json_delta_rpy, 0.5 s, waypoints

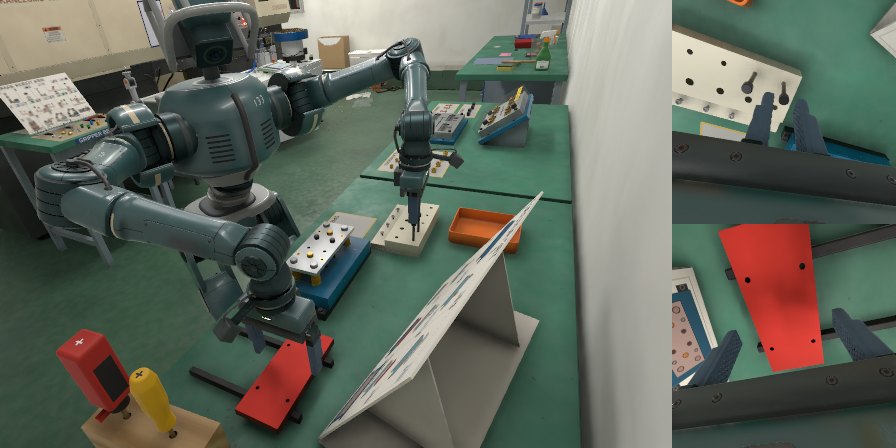R 564 -216 65, -1 0 -100, -92 -38 0, 100. L 479 211 108, 0 0 -100, 49 -87 0, 23. Base. Camera 963 -400 565, -67 53 -52, 65 75 -9

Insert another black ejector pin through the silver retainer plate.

{"right": {"position": {"x": 0.1, "y": 0.3, "z": 0.0}}, "left": {"position": {"x": 0.2, "y": -1.0, "z": -13.7}, "rotation": {"roll": 0.0, "pitch": 0.1, "yaw": 0.0}}, "base": {"forward": -0.3, "left": 0.1, "turn_left": 0.0}}
